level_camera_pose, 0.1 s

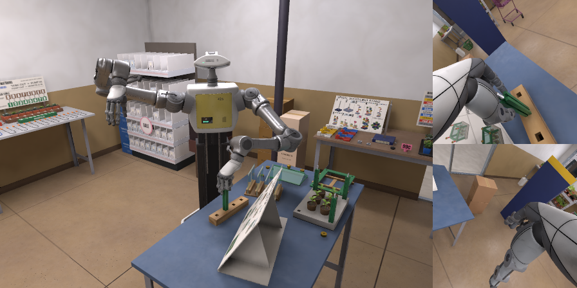R -437 370 1262, 0 100 0, -10 0 -99, 104, tips 9 -10 133, 25 112 135, 6 113 135, -11 113 131. L 28 706 1186, 0 100 -1, 69 0 72, 20, tips 14 -26 134, 16 -76 136, 7 -47 80, -11 -44 71. Base. Camera 851, -1 37 93, 100 2 0
R391592566500600500490500401104t500500500i500500500m500500500r500500500 L507676547500600499569500572020t500500500i500500500m500500500r500500500 B500500500

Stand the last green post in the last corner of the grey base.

L507676547500600499569500572011t501494500i500507500m500501499r500500499
